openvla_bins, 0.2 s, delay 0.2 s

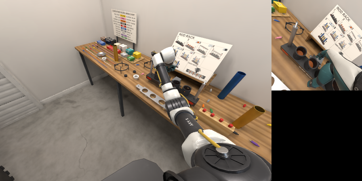R 231 -132 795, -1 71 70, 57 -57 59, 86, tips 15 -4 124, 23 97 126, 6 98 126, -10 40 66, -22 39 60. Base. Head -28 42. Camera 650, 2 -72 -70

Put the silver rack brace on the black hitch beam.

116 163 125 128 135 136 229 128 128 128 128 128 128 128 128 128 128 128 128 128 128 128 128 128 128 128 128
